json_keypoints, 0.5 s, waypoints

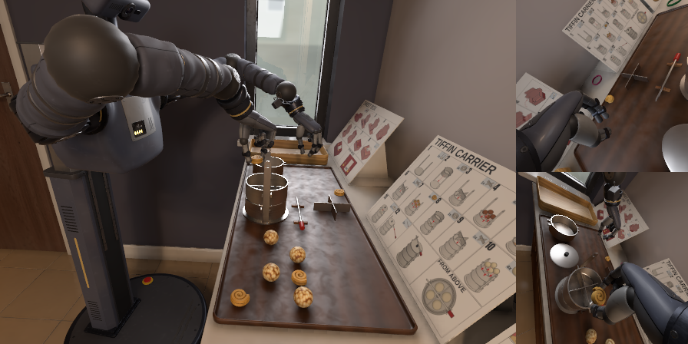R 452 -11 200, 5 -2 -100, 61 79 1, 21, tips 15 22 125, 14 70 126, 6 44 66, -10 42 59, -22 40 53. L 589 257 137, 0 0 -100, -93 38 0, 15, tips 15 -32 125, 24 -62 126, 6 -62 125, -10 -40 66, -21 -39 60. Base. Camera 574 -708 454, -15 91 -39, 98 18 3
{"right": {"points": [446.1, -8.0, 320.0, 439.6, -26.8, 199.9, 464.3, 5.4, 200.4], "thumb": [14.8, 21.5, 124.7], "index": [14.5, 70.3, 125.9], "middle": [6.3, 44.1, 66.5], "ring": [-10.3, 41.6, 58.8], "little": [-21.6, 40.4, 53.5]}, "left": {"points": [588.1, 257.1, 257.3, 572.5, 263.3, 137.2, 604.7, 250.3, 137.4], "thumb": [15.5, -32.1, 124.7], "index": [23.9, -61.9, 125.8], "middle": [6.1, -61.7, 125.0], "ring": [-9.8, -39.8, 66.1], "little": [-21.0, -39.1, 59.5]}, "base": [0.0, 0.0, 0.000]}

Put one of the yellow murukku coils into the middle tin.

{"right": {"points": [498.9, 12.0, 252.8, 497.2, -0.3, 132.8, 512.9, 20.1, 133.2], "thumb": [15.2, 28.9, 123.6], "index": [15.2, 63.5, 124.5], "middle": [6.1, 44.1, 67.0], "ring": [-10.5, 41.9, 58.5], "little": [-20.9, 40.4, 54.0]}, "left": {"points": [588.6, 256.7, 257.4, 572.6, 263.0, 137.4, 605.5, 249.7, 137.5], "thumb": [15.6, -31.9, 124.7], "index": [23.8, -61.7, 125.8], "ring": [-9.9, -39.7, 66.1], "little": [-21.5, -39.1, 58.9]}, "base": [0.0, 0.0, -0.001]}
